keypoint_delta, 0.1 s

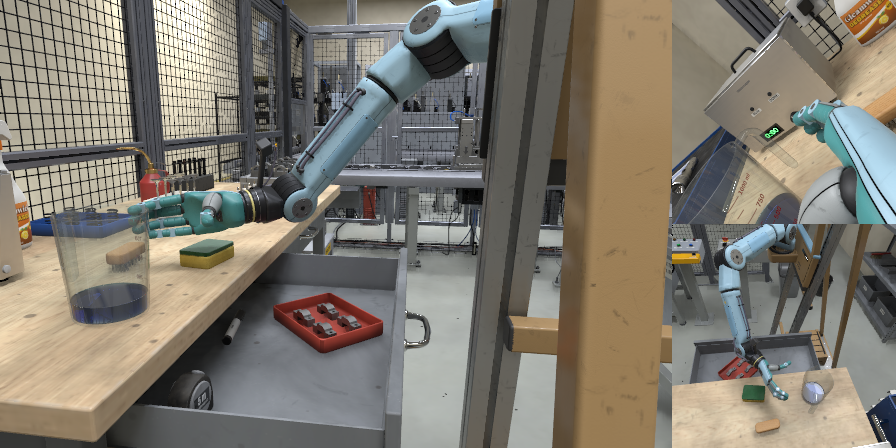R -267 153 731, -40 12 -91, -91 0 40, 96, tips 15 -28 113, 21 121 115, 4 122 116, -12 120 113, -28 115 94. Camera 420, 0 21 98, 100 0 0

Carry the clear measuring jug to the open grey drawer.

R486534464497468498497468500t500499500i500496502m500497502r500498501l499500500
